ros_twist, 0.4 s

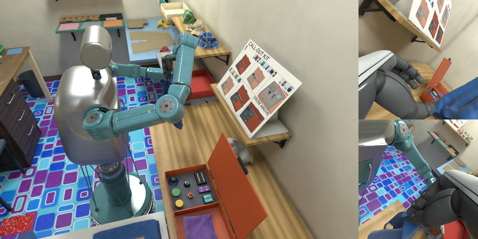R 389 -23 462, -13 -1 -99, -31 95 3, 0, tips 13 39 125, 21 46 124, 4 48 126. L 498 129 230, -50 -86 -9, -86 50 0, 39, tips 15 -20 124, 21 -74 125, 4 -74 125. Base. Camera 234 -949 1012, 17 73 -66, 97 -23 0

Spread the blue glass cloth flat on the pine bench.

right_twist: {linear: {x: 0.004, y: 0.005, z: 0.001}, angular: {x: 0.03, y: 0.06, z: -0.52}}
right_gripper: {position: 0.000}
right_thumb: {thumb_x: 0.000, thumb_y: 0.000, thumb_z: 0.000}
right_index: {index_x: 0.000, index_y: 0.000, index_z: 0.000}
right_middle: {middle_x: 0.000, middle_y: 0.000, middle_z: 0.000}
left_twist: {linear: {x: 0.000, y: 0.000, z: 0.000}, angular: {x: 0.00, y: 0.00, z: 0.00}}
left_gripper: {position: 0.040}
left_thumb: {thumb_x: 0.000, thumb_y: 0.000, thumb_z: 0.000}
left_index: {index_x: 0.000, index_y: 0.000, index_z: 0.000}
left_middle: {middle_x: 0.000, middle_y: 0.000, middle_z: 0.000}
cmd_vel: {linear: {x: 0.000, y: 0.000}, angular: {z: 0.000}}
